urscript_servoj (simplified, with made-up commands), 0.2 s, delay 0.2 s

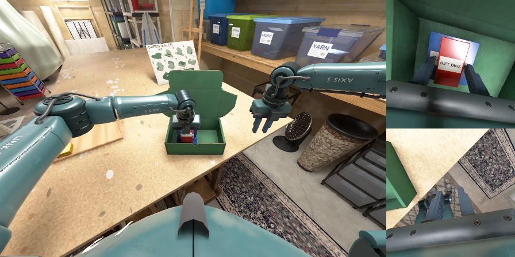R joints 115 48 -121 98 -74 77 -136, 479 -260 124, -1 -1 -100, -1 -100 1, 28. L joints 85 16 -96 82 -105 78 -111, 530 29 40, 21 0 -98, 1 -100 0, 60. Torso joints 476. Base. Head 0 43. Camera 112 0 470, 73 0 -68, 0 -100 0
right: servoj([2.0122, 0.8310, -2.1124, 1.7041, -1.3001, 1.3478, -2.3711])
right: rq_move(190)
left: servoj([1.4873, 0.2775, -1.6723, 1.4391, -1.8332, 1.3565, -1.9294])
left: rq_move(116)
set_torso([0.476])
set_base([0.000, 0.000, 0.0000])
set_head([0.0014, 0.7490])

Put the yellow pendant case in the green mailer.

right: servoj([2.0128, 0.8315, -2.1124, 1.7056, -1.3004, 1.3480, -2.3701])
left: servoj([1.5747, 0.3020, -1.6189, 1.4775, -1.7593, 1.4431, -1.9407])
set_base([0.000, 0.000, -0.0002])
